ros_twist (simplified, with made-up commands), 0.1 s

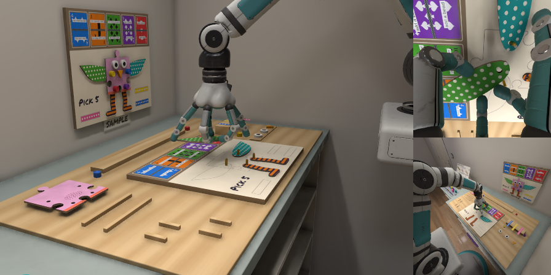R 547 184 72, 0 -1 -100, -62 78 -1, 42, tips 0 -32 133, 97 -31 141, 15 21 132, -18 24 132, -98 -32 140. Base. Camera 172 1041 336, 40 -88 -27, -91 -42 0

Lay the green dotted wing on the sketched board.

twist: {linear: {x: -0.108, y: 0.159, z: -0.003}, angular: {x: 0.00, y: -0.02, z: 1.89}}
gripper: {position: 0.027}
thumb: {thumb_x: 0.000, thumb_y: 0.000, thumb_z: 0.000}
index: {index_x: 0.000, index_y: 0.000, index_z: 0.000}
middle: {middle_x: 0.000, middle_y: 0.000, middle_z: 0.000}
ring: {ring_x: 0.000, ring_y: 0.000, ring_z: 0.000}
little: {little_x: 0.000, little_y: 0.000, little_z: 0.000}
cmd_vel: {linear: {x: 0.000, y: 0.000}, angular: {z: 0.00}}
